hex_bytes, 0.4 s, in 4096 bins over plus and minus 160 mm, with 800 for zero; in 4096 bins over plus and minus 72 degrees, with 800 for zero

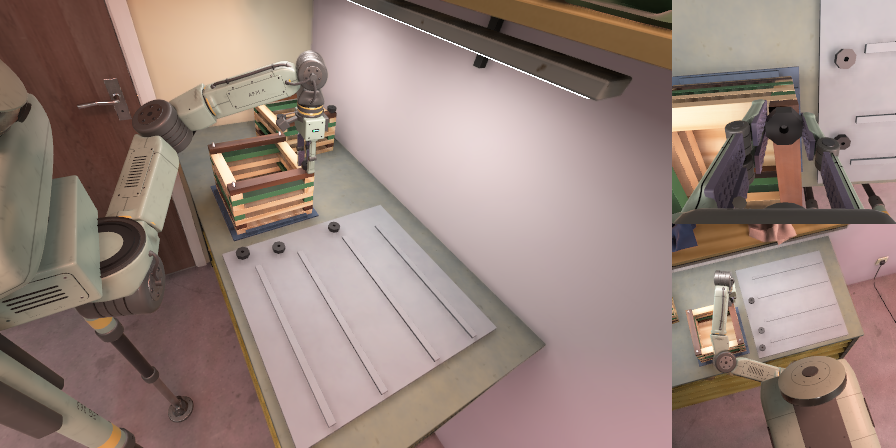R -32 485 746, 0 100 0, 41 0 -91, 32. Base. Camera 674, 7 69 72, 100 -10 0

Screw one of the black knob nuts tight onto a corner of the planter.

7FE7F88027FE808D10D09800800800
